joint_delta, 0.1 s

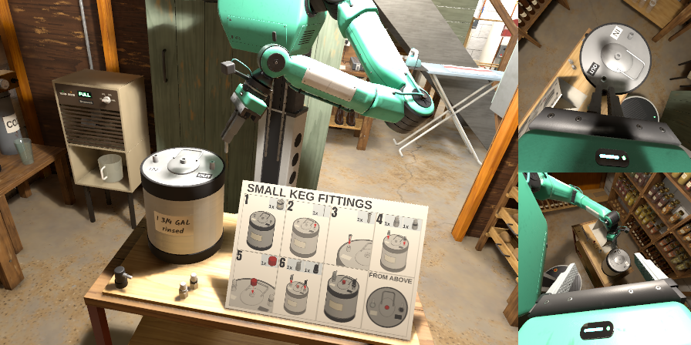R joints 85 38 -27 141 -73 89 7, 320 -80 749, 24 71 -66, 93 3 37, 110. L joints 30 47 -40 123 -129 79 13, 531 190 346, 38 -32 -87, -65 -76 0, 11. Torso joints 863. Base. Camera 1149 655 687, -75 -44 -49, -54 84 8

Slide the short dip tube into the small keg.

R500500501500501500500500 L553424469461470541524489 B500500500
